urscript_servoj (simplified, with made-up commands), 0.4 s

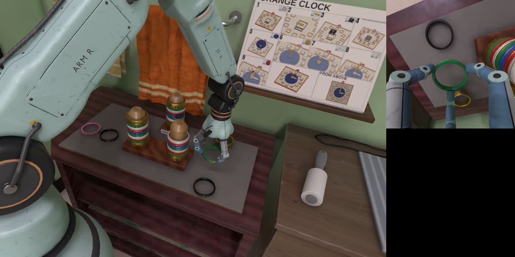R joints 28 35 105 7 33 -76, 419 -233 862, 1 0 -100, 73 68 0, 68, tips 0 -43 146, 36 21 146, -36 21 146. Torso joints 281. Base. Camera -165 -337 1411, 75 24 -62, 36 -93 8
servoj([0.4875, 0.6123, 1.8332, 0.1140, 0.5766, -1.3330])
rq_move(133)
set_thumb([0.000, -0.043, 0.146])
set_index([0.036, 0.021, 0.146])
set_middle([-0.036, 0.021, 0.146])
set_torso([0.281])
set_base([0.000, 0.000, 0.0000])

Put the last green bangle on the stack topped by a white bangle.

servoj([0.4298, 0.4063, 1.8739, 0.0888, 0.7398, -1.0826])
rq_move(160)
set_thumb([0.000, -0.033, 0.144])
set_index([0.025, 0.015, 0.143])
set_middle([-0.024, 0.015, 0.143])
